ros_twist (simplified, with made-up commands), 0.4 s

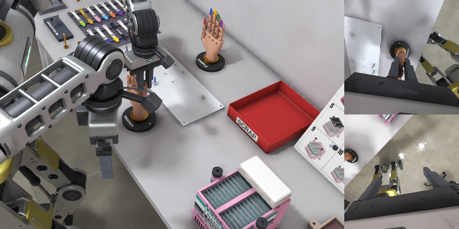R 296 -274 1157, 0 0 -100, 0 -100 0, 110. L 389 97 976, 0 0 -100, -89 -46 0, 15. Base. Camera 334 -767 1758, 11 68 -72, 99 -10 6

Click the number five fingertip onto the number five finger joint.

right_twist: {linear: {x: 0.000, y: 0.000, z: 0.000}, angular: {x: 0.00, y: 0.00, z: 0.00}}
right_gripper: {position: 0.110}
left_twist: {linear: {x: 0.001, y: -0.001, z: 0.000}, angular: {x: -0.01, y: 0.00, z: 0.00}}
left_gripper: {position: 0.032}
cmd_vel: {linear: {x: 0.000, y: 0.000}, angular: {z: 0.000}}
